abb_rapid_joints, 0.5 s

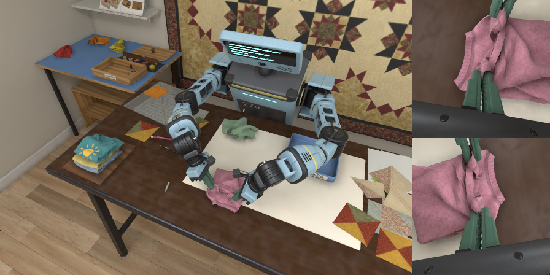R joints 123 7 -78 43 -74 81 -59, 673 -4 58, 0 50 -86, 100 7 4, 4. L joints 126 23 -90 57 -64 75 -53, 670 99 48, 4 -50 -86, -100 -8 0, 4. Torso joints 347. Base. Camera 1247 284 900, -65 -35 -68, -46 89 -1
T_ROB_R: MoveAbsJ [122.6,6.7,-77.6,42.8,-73.9,81.5,-58.9], vmax, fine, tool0;
T_ROB_R: g_MoveTo 3.7;
T_ROB_L: MoveAbsJ [126.0,22.7,-89.8,57.2,-63.6,75.0,-53.2], vmax, fine, tool0;
T_ROB_L: g_MoveTo 4.3;
Set_torso [346.6];
Set_base [0.0,0.0,0.0];

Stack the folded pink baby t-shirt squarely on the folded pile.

T_ROB_R: MoveAbsJ [122.0,7.0,-77.8,43.2,-75.1,78.6,-59.6], vmax, fine, tool0;
T_ROB_R: g_MoveTo 25.5;
T_ROB_L: MoveAbsJ [125.6,22.3,-90.0,56.4,-65.4,72.5,-53.9], vmax, fine, tool0;
T_ROB_L: g_MoveTo 26.2;
Set_base [0.0,0.1,0.0];
